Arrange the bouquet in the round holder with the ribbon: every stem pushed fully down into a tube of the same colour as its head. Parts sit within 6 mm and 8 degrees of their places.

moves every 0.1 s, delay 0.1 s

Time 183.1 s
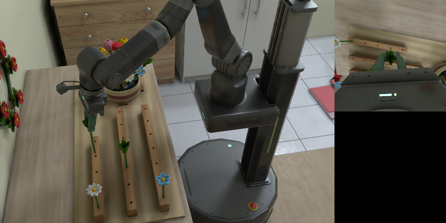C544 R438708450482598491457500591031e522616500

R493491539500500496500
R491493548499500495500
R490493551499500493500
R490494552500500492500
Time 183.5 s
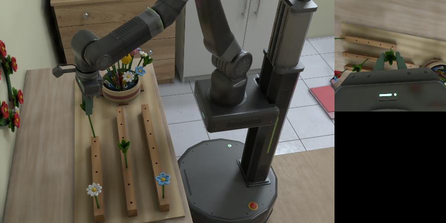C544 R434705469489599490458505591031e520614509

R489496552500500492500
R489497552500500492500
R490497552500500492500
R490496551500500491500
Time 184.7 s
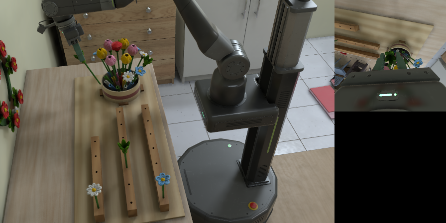C544 R418702535528595488463522590031e493626532

R495506541500500493500
R499507529500500496500
R502507517
R502504507
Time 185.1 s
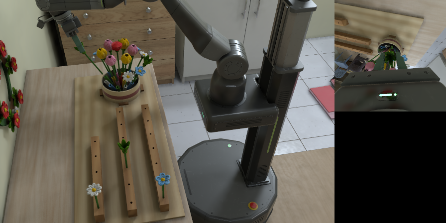C544 R417705548534593487465525590031e486632538

hold
R501500499
hold
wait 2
R501500498
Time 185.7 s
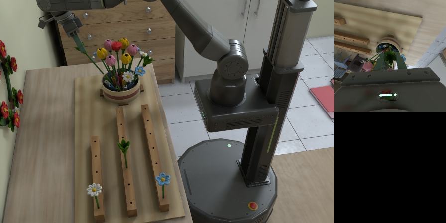C544 R417706549534593488465525590031e486632539

hold
hold
R502499499
hold
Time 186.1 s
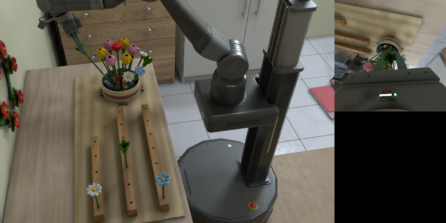C544 R417706548534593488465525590031e486632538

R501499499
R501500499
R502502499
R504504499
R505505499
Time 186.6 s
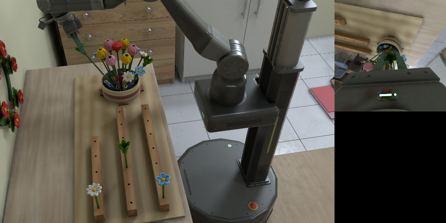C544 R417707548534593488465525590031e487632538

R505506499
R506508500
R507510500
R509512499
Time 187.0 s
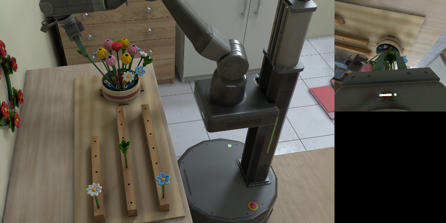C544 R419710548534593488464525590031e488631538

R510514498
R510514498
R509512499
R507510499
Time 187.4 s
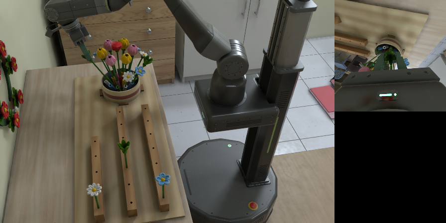C544 R423716547534593488464525590031e489629538

R505506499
hold
R503503500
hold
hold
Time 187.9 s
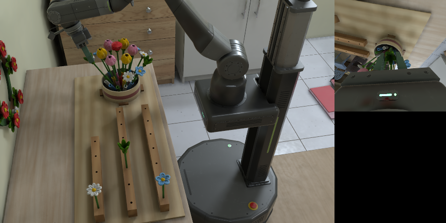C544 R424717547534593487464525590031e489629538

R501499500500500500500
hold
hold
hold
R501499499500500500515
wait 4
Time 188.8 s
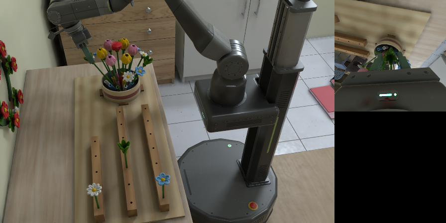C544 R424717547534593487464525590046e489629538

hold
R500497501
R498490502
R495482502
R494477502
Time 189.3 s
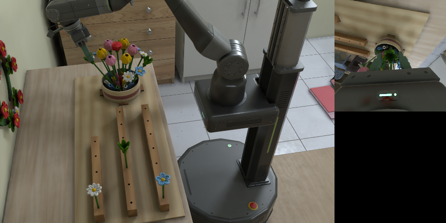C544 R422713548534593487464525590046e489629538

R494477501500499500511
R496481494500498501500
R499485482500496503500
R502485467499494505500
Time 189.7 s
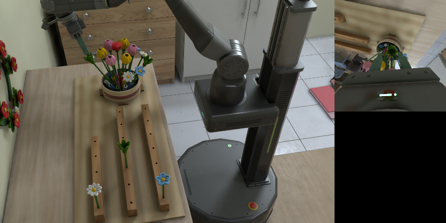C544 R420705545532594488461524589056e490628537

R505486456499493505500
R508490449500494505500
R509494447500494505500
R510497447499494505500
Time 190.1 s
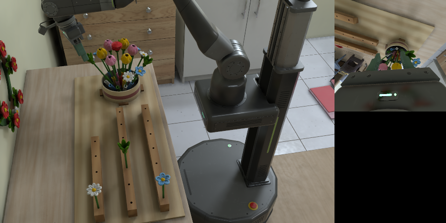C544 R423701525526596491451522584057e498623527

R510499448499494504500
R511501448499495504500
R511503447499495504500
R511504447499495504500
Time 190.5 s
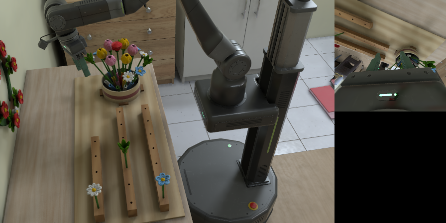C544 R427702502521597492443519580057e503620518

R512504448499495504500
R512505449499495504500
R512506449499495504500
R512507449499495504500
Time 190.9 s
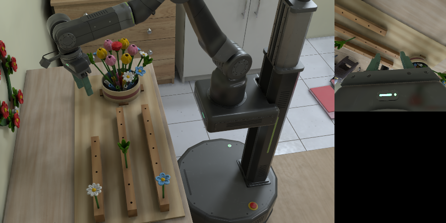C544 R432704479516598492436516575057e508620509

R512507449499495504500
R512507449499495504500
R512508448499495504500
R512508448499495504500
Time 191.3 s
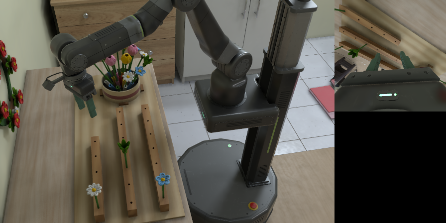C544 R437708457511599493430513570057e510622499

R512507449499495504500
R512507450499495504500
R512507449499494504500
R511507449499494504500
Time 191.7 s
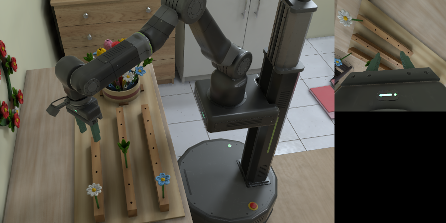C544 R442711434506600493423509564057e512627488

R511506449499494504500
R511506449499494504500
R510505450499494505500
R509504453498494505500
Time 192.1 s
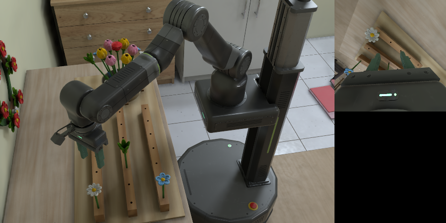C544 R446714411500600493418504557057e514634476

R507504460498494505500
R505505472499495504500
R502506484499497503500
R501503494
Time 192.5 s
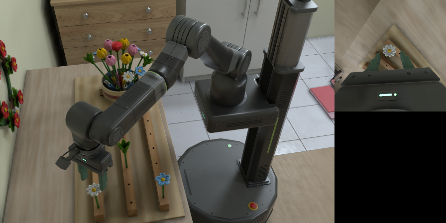C544 R448717398495599491414500550057e515640468

hold
R501498502500500500500
hold
hold
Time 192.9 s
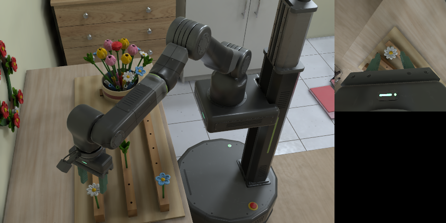C544 R448717398495599491414500550057e515641468

hold
hold
R500499502
R500498503
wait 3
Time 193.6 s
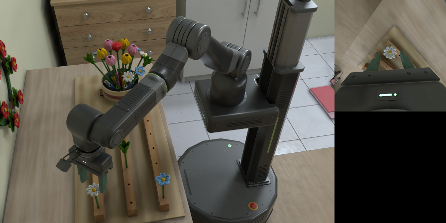C544 R448717398495599491414500550057e515640468

R501509500
R501519499
R500521499
R500516500
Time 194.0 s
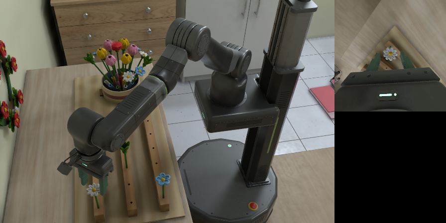C544 R448722398495599491414500550057e514642467

R500509501
hold
hold
R501498501500500500475
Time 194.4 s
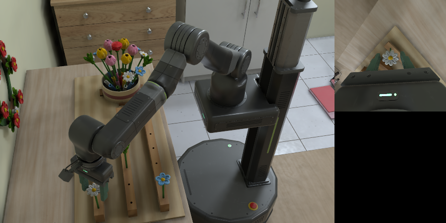C544 R447726397495599491414500550057e514643466

hold
hold
hold
hold
hold
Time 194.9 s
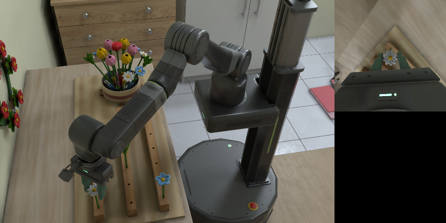C544 R447726397495599491414500550037e514643466

hold
hold
hold
R501488501500500500497
R501477501
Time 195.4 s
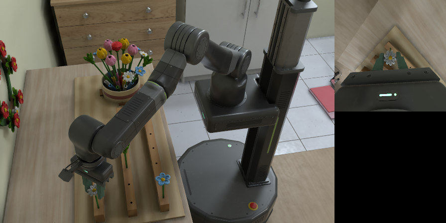C544 R448726397495599491414500550034e514643467

R501470501
R500471503
R499477508500500498500
R498484516501500497500
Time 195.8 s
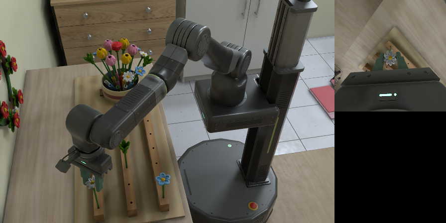C544 R447714398495599491414500550034e515640469

R496490531502500495500
R494492545503500494500
R491493553503500494500
R491495555503500494500
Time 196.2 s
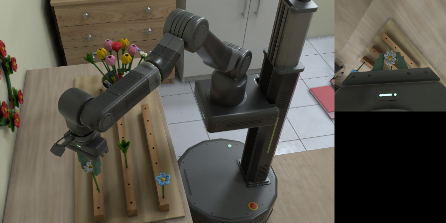C544 R445710413503600494414505551034e512634477

R491497556503500494500
R491498556503500494500
R491499556503500494500
R490499556503500494500
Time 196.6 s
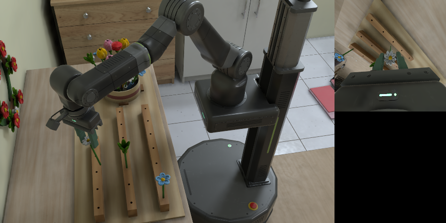C544 R440709436512599498415511551034e509629488

R490499556503500495500
R490499556503500495500
R491499556503500495500
R490499556503500495500
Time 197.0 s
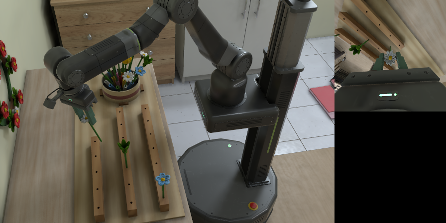C544 R436709460520598502416516551034e505626498

R490498556503500495500
R490499556503500494500
R490499556503499494500
R490499555503499495500
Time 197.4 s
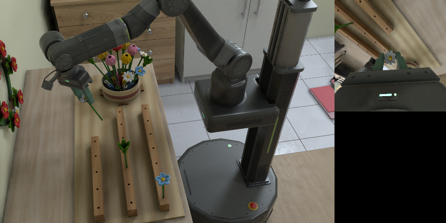C544 R431709484528596506417521552034e499626507

R490498555503500495500
R490498555503500495500
R490498556503500495500
R490497555502500495500
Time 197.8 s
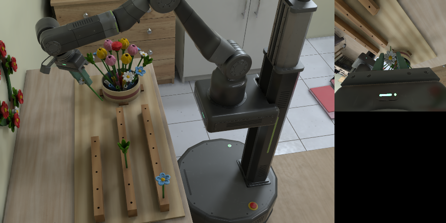C544 R426709507535593510419525552034e493629515

R491498551502500496500
R493500545502500496500
R498502534
R501504522
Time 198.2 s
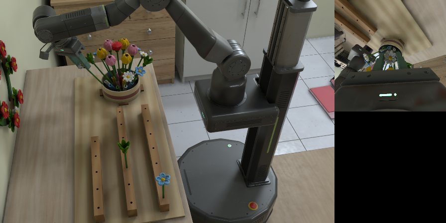C544 R422708528541590512421529553034e488632523

R502503510
hold
R501500499501500500500
R501499499
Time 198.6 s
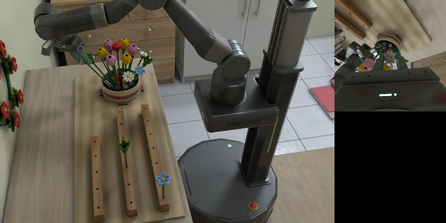C544 R422710532541590512420529553034e488632524

hold
R502501500
R504504500
R505505500
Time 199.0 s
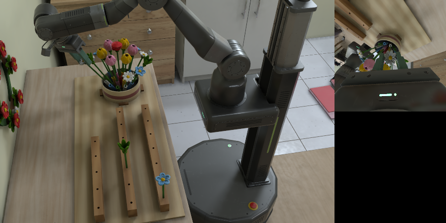C544 R423710532541590513421529553034e488632524

R505505501
R505507502
R506509503
R507511503
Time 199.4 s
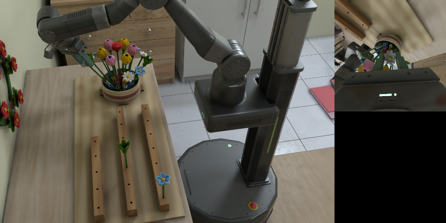C544 R424713533541590513420529553034e488631524

R509513503
R509514504
R508513504
R507511503500500500500
